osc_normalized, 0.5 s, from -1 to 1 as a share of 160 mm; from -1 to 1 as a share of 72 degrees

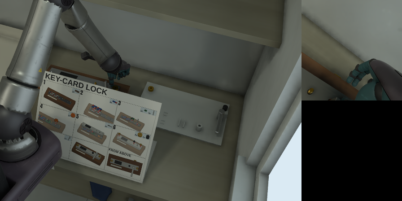R 574 -20 889, 0 0 -100, 98 19 0, 32, tips 17 23 125, 24 70 125, 7 70 125, -10 40 66, -22 39 59. Base. Camera -358 -563 1938, 63 26 -73, 46 -88 9

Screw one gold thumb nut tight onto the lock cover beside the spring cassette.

[-0.090, -0.168, 0.002, 0.000, 0.000, 0.000, 0.36, -0.001, -0.014, 0.002, 0.000, 0.000, 0.000, 0.000, 0.000, 0.000, 0.000, 0.000, 0.000, 0.000, 0.000, 0.000, 0.000, 0.000, 0.000]
